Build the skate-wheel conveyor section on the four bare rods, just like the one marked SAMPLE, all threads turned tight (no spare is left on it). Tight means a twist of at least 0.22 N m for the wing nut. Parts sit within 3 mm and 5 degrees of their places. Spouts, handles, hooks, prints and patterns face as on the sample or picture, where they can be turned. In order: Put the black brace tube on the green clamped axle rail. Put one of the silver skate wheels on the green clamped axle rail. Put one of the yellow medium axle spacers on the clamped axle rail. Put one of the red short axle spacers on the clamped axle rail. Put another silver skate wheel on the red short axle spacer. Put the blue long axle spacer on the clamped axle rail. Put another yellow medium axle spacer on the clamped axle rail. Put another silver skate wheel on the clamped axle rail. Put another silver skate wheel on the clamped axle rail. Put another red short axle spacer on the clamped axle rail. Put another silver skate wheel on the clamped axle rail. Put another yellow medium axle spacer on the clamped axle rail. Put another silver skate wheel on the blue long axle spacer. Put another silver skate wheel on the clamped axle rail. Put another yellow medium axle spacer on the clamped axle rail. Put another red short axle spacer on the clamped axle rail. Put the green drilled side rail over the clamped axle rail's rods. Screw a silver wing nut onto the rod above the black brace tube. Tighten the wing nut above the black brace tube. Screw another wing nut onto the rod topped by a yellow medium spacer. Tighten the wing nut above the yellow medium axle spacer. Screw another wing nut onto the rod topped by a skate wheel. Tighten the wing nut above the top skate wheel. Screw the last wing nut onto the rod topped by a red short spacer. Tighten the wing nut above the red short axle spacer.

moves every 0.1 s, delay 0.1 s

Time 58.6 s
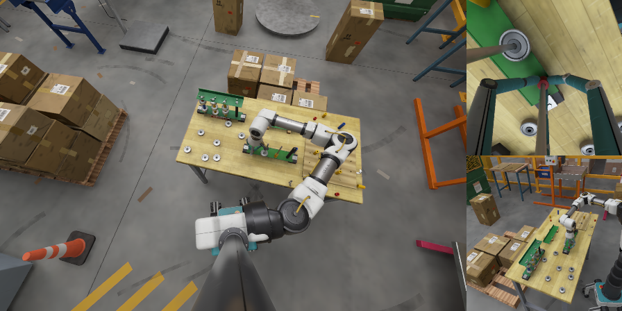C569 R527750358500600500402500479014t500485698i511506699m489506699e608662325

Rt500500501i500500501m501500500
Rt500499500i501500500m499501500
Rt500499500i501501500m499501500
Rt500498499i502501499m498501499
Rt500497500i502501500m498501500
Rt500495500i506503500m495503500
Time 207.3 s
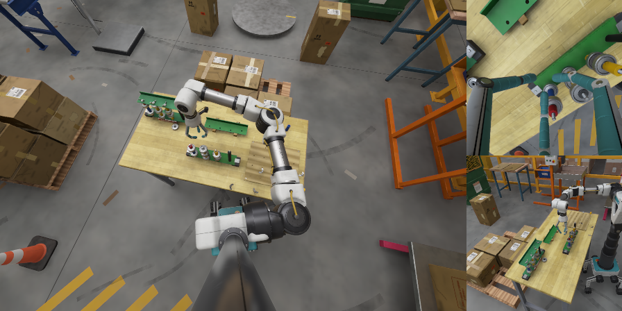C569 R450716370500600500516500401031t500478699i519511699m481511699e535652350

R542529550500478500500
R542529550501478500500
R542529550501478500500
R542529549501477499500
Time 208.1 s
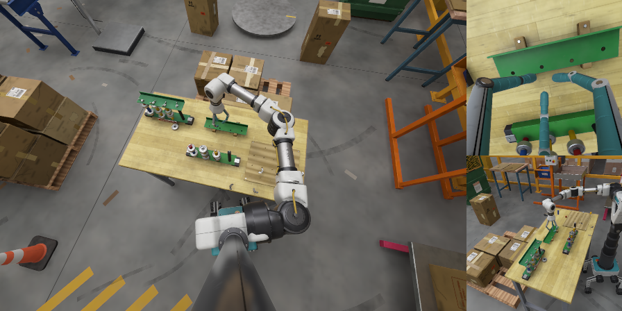C569 R476735402500600500559500419031t500478699i519511699m481511699e549660350

R529519533501484500500
R521514524501489500500
R512508514501493500500
hold
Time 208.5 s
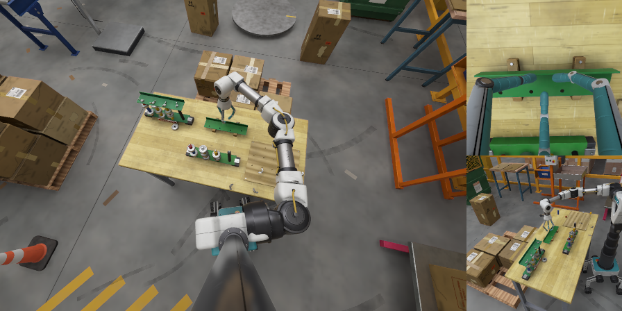C569 R485741412500600500572500430031t500478699i519511699m481511699e549663350

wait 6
R499498498
hold
hold
hold
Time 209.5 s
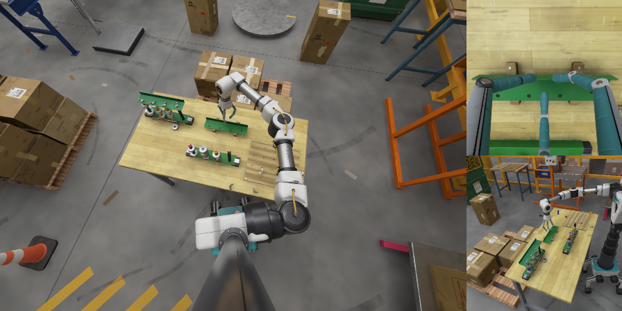C569 R486742413500600500573501432031t500478699i519511699m481511699e549663350

R500505498
R500511498
R500520498
R500524498
R499523497
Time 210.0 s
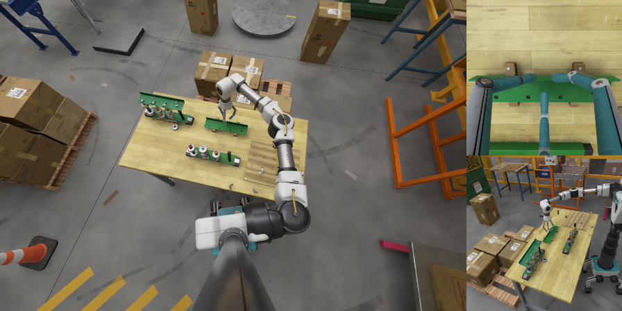C569 R486745413500600500573501432031t500478699i519511699m481511699e549664349

R499518496
hold
R499504497
hold
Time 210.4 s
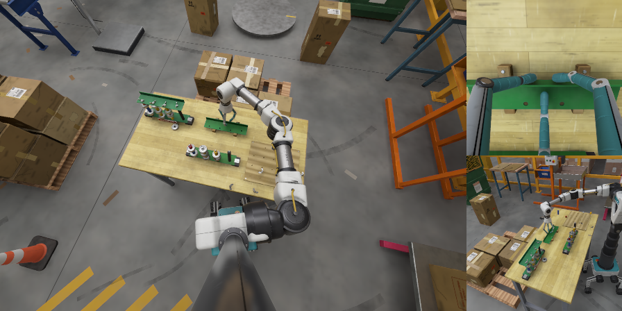C569 R486751413500600500573500432031t500478700i519511699m481511699e549668349

hold
hold
hold
Rt500507500i494496500m515491494
hold
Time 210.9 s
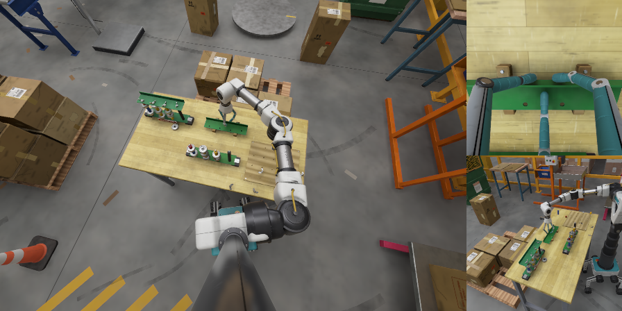C569 R486752413500600500573501432031t500478699i519511699m481511699e549668349

Rt500505500m515491494
Rm515491493
Rt500501500m514491493
Rt500502500i498500500m513492493
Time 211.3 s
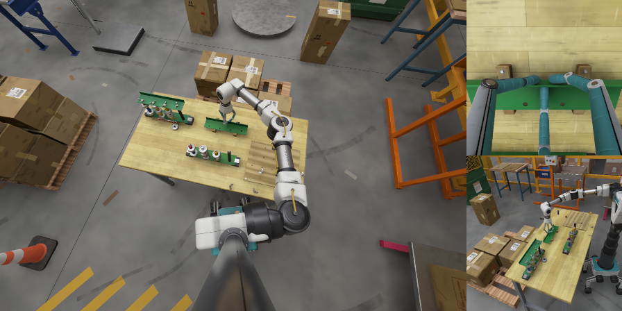C569 R486752413500600500573501432012t500484700i514507700m496503694e549668349

Rt500504499i496501500
Rt500506499i494503500
Rt500507497i493504499
Rt500507497i492504498
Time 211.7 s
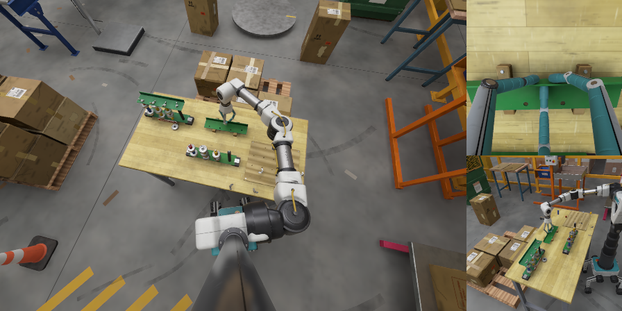C569 R486752413500600501573501432012t500484700i515507700m497502693e549668349

hold
R499498498
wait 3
R499493499
R499487498
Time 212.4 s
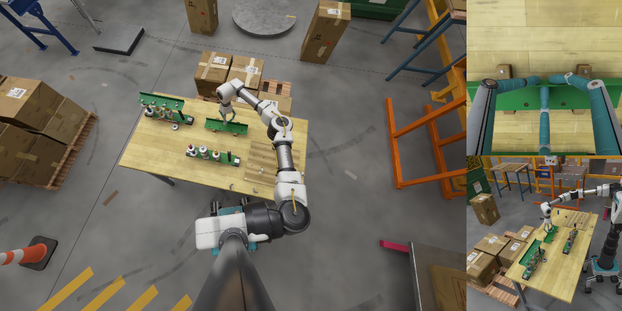C569 R486752412500600501573501432011t500486699i514509700m496503694e549668349

R498476497
R497466492
R493458480499500500500
R487454465
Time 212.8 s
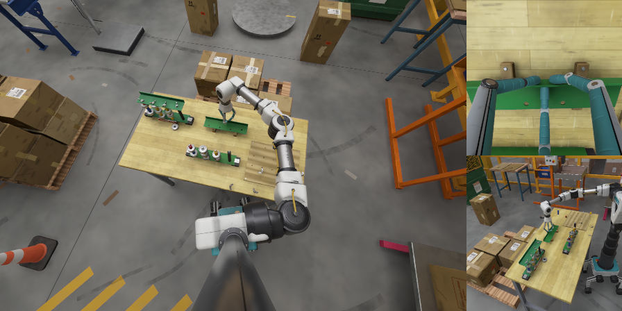C569 R486747412500600501573501432011t500486699i514509700m496503694e550666349

R483454453
R480453447
R480454444
R479454443
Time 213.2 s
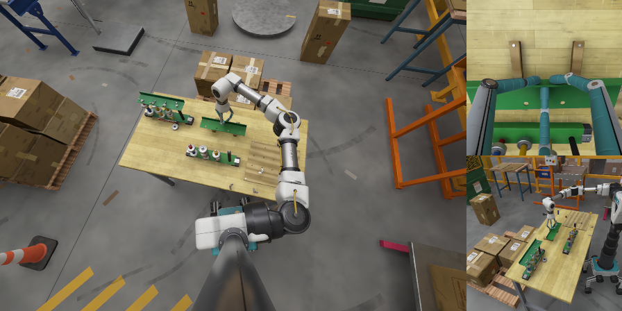C569 R481733400500600500573501432011t500486699i514509700m496503694e555660349

R479455443
R479454443
R479454443498500500500
R479455443
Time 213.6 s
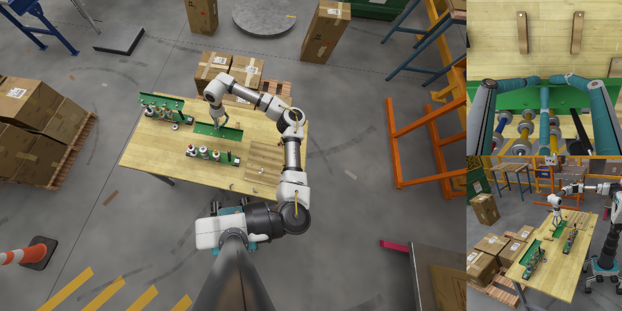C569 R475720383500600500573501432011t500486699i514509700m496503694e557654349

R479461444
R481469448
R484483457
R488495468
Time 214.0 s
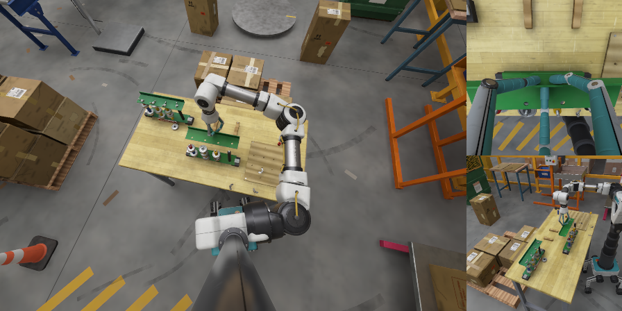C569 R469707366499600500573500432011t500486699i514509700m496503694e555648350

hold
R496502490
R498500496499500500500
hold
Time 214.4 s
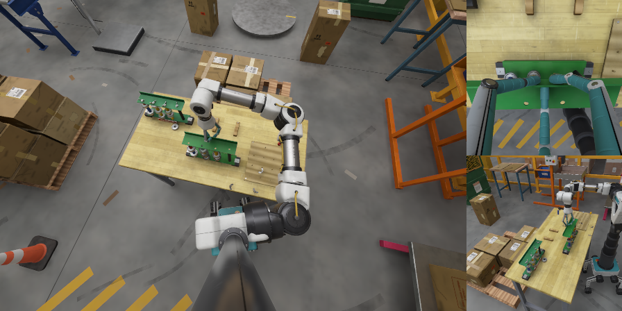C569 R466706359499600499573500432011t500486699i514509700m496503694e554648350

hold
hold
hold
R499502499499500500500
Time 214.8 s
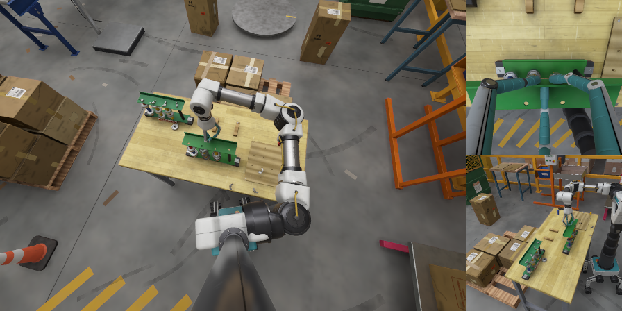C569 R466707359499600498573499432011t500486699i514509700m496503694e553648350

R499506499498501499500
R499509499
R499510499497501499500
R499509499
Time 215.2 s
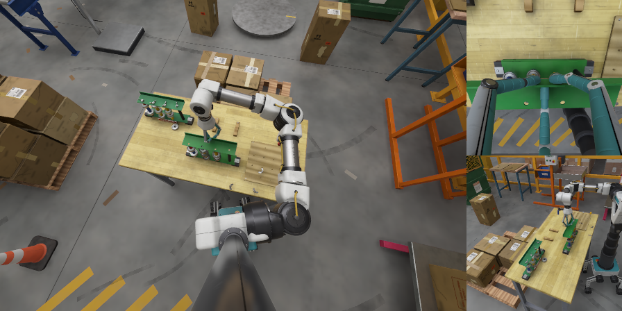C569 R466708359500600497573498431011t500486699i514509700m496503694e553649350

R499508499
R499508499
R499508499
R499509499
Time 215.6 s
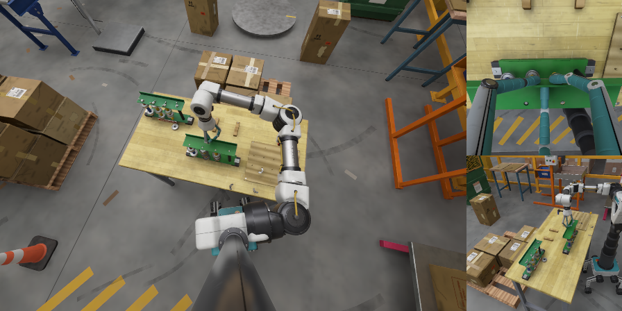C569 R466712358500600495572496431011t500486699i514509700m496503694e553651350

R499509499
R499507499
hold
hold
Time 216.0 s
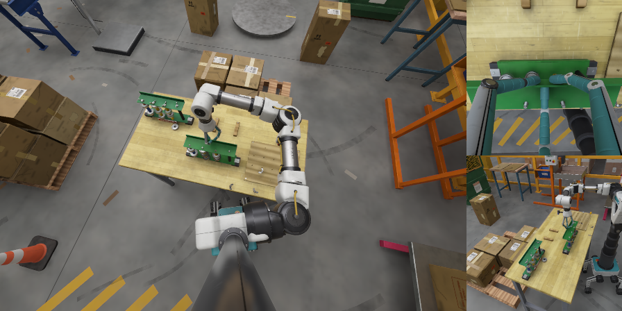C569 R466715359500600495572496431011t500486699i514509700m496503694e553653350

hold
hold
hold
R499499498t500499501i500499500m509493495
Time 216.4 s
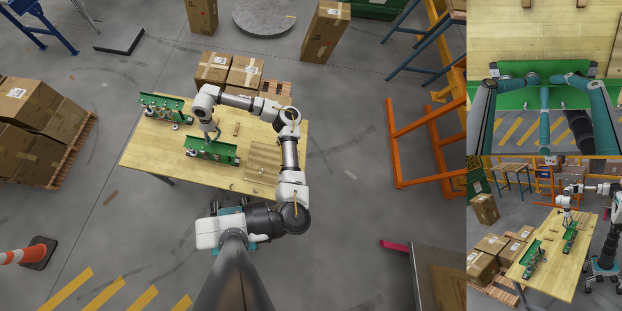C569 R466715359500600495572496431011t500486699i514509700m496503694e553653350

Rm503498498
Rt500500499i500501500m500501500
Rt500500499i500502500m499502500
Rt500499499i501503500m499501500
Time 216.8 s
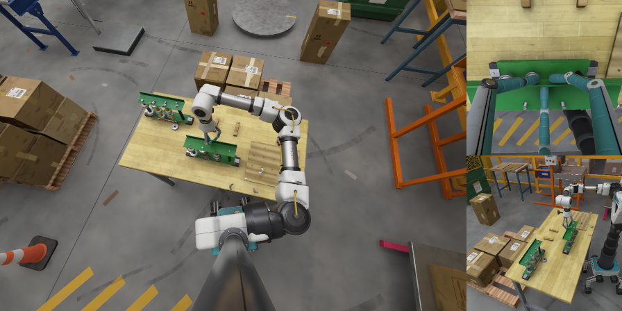C569 R466715359500600495572496431013t500484699i515508700m495504694e553653350

Rt500498500i502502500m498501500
Rt500494500i506504499m494503501
Rt500490500i509505499m488506503
Rt500489500i508505499m487507504
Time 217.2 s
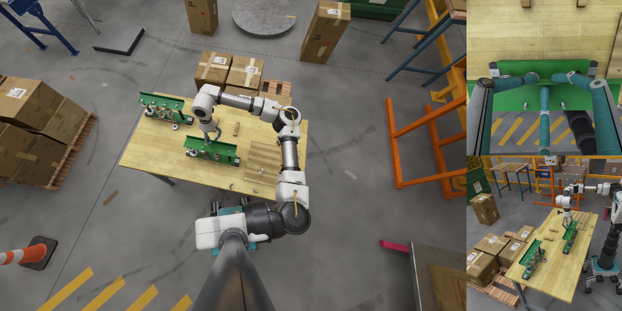C569 R466715359500600495572496431024t500479699i519511699m491506695e553653350

Rt500492501i505503500m490505504
R499498499i500501500m494503502
R499492499t500503500i495497499m502498500
R501484497t500510497i488493497m510494497
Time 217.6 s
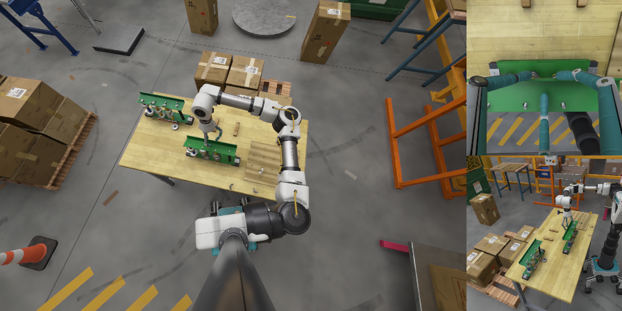C569 R466715359500600495572496431044t500469700i525515699m479513699e553653350

R506478486501498500500t500515496i483490495m517490495
R512477471501495500500t500499501i503502502m494503502
R520485455501491500500
R526495443501488500500
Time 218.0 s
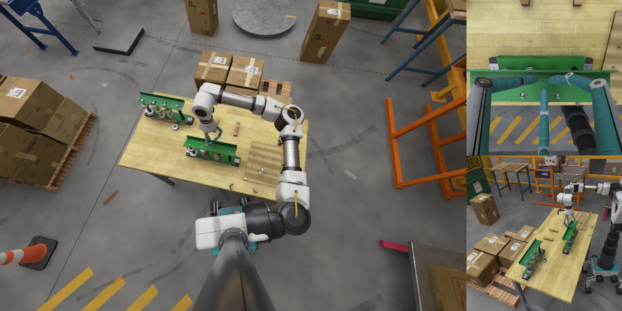C569 R468709354500600496574497433027t500477698i517510698m485508698e555651350

R530507437501486500500
R531516435501486500500m499501500
R529528439501487500500
R526539444501488500500e522521495
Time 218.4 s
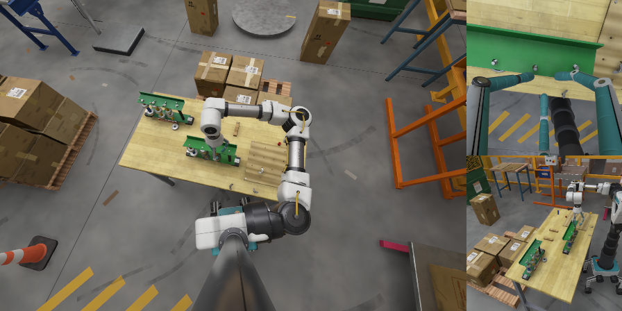C569 R477711336500600498583499444041t500473700i523513700m477513700e562652349

R523548449500489500500e519524495
R522552452500489500500e515528494
R521553452500490500500
R521553453501490500500
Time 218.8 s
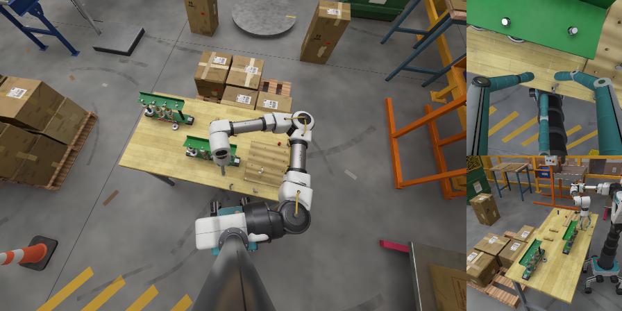C569 R484726320500600499589499455041t500473700i523513700m477513700e568658348

R520550455501491500500
R519546458501491500500
R515536466500493500500
R511527474500495500500
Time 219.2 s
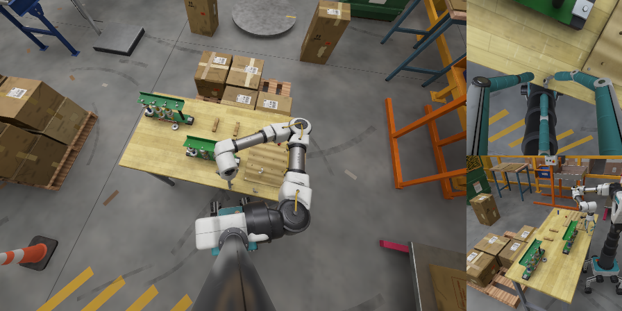C569 R491742307500600500593500464041t500473700i523513700m477513700e570669346

R506515484500497500500
hold
hold
hold
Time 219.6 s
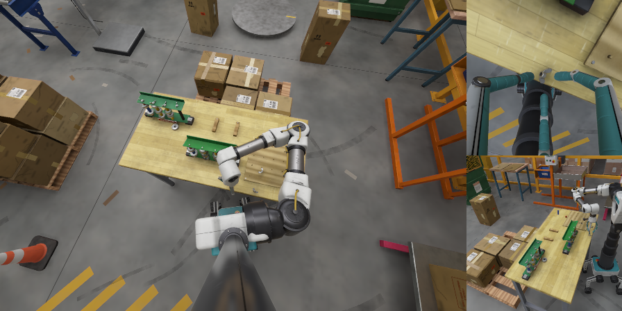C569 R493747302500600500594500467041t500473700i523513700m477513700e570673345

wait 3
R499500499
hold
hold
R497506500500501500500t500505500i495497500m505497500
R495512501500502500500
R494518501t500505500i495497500m505497500
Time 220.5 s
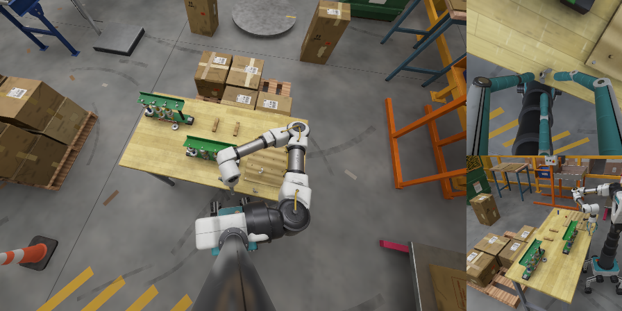C569 R493748302500600500594500467035t500476700i521512700m479512700e570674345

R495518500t500505500i495497500m505497500
R497513500t500505500i495497500m505497500
Rt500505500i495497500m505497500
Rt500505500i495497500m505497500
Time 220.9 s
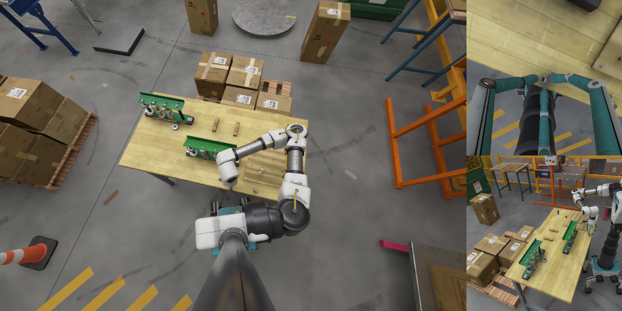C569 R492753302500600500594500466023t500482700i515509700m485509700e569677344

Rt500505500i495497500m505497500
Rt500505500i495497500m505497500
Rt500505500i495497500m505497500
Rt500505500i495497500m505497500
